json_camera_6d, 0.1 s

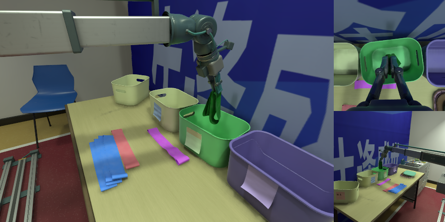R 186 -84 605, 41 65 65, 55 39 -74, 5. Camera 465, 2 -89 -46
{"arm": {"position": [0.186, -0.084, 0.605], "rotation": [0.732, -0.653, 0.196, 0.548, 0.393, -0.738], "gripper": 0.005}}

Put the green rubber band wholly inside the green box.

{"arm": {"position": [0.197, -0.023, 0.639], "rotation": [0.792, -0.529, 0.305, 0.548, 0.395, -0.737], "gripper": 0.004}}
